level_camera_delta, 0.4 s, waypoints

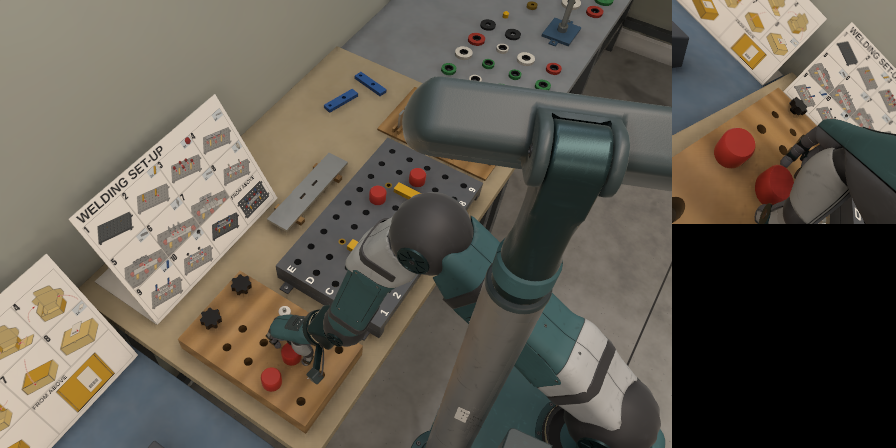R -87 1164 555, 0 100 0, -85 0 53, 33, tips 15 13 124, 15 80 125, 6 43 74. Base. Camera 2050, 0 80 60, 100 0 0

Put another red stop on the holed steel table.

R501500501500500500492t500505500i500495500m500500499 B500500500
